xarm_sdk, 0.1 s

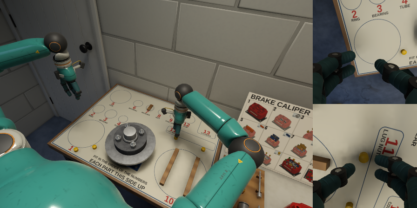R 554 -122 57, -1 -1 -100, 96 28 -1, 28, tips 0 -23 145, 12 22 147, -12 22 146. L 415 333 211, 0 0 -100, -26 -97 0, 28, tips 0 23 146, 12 -22 147, -12 -22 147. Base. Camera 21 -227 710, 68 28 -67, 42 -91 5
right.set_servo_cartesian([554.4, -121.6, 57.3, -179.4, 0.5, 106.3])
right.set_gripper_position(186)
right.move_thumb(0.0, -22.7, 145.2)
right.move_index(11.5, 22.1, 146.9)
right.move_middle(-11.5, 21.8, 146.2)
left.set_servo_cartesian([415.0, 332.8, 210.6, -179.9, -0.2, -15.2])
left.set_gripper_position(186)
left.move_thumb(0.0, 22.9, 145.6)
left.move_index(11.5, -21.6, 146.7)
left.move_middle(-11.5, -22.0, 146.8)
base.move(0.0, 0.0, 0.0)

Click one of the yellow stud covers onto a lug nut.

right.set_servo_cartesian([553.2, -124.5, 29.3, -178.9, 0.4, 106.3])
right.move_thumb(0.0, -22.8, 145.2)
right.move_index(11.5, 22.2, 146.8)
right.move_middle(-11.5, 21.2, 146.1)
left.set_servo_cartesian([415.2, 332.4, 210.5, -179.9, -0.2, -15.2])
left.set_gripper_position(188)
left.move_thumb(0.0, 23.0, 145.8)
left.move_index(11.5, -22.0, 146.8)
left.move_middle(-11.5, -22.3, 146.9)
base.move(0.2, 0.1, 0.0)
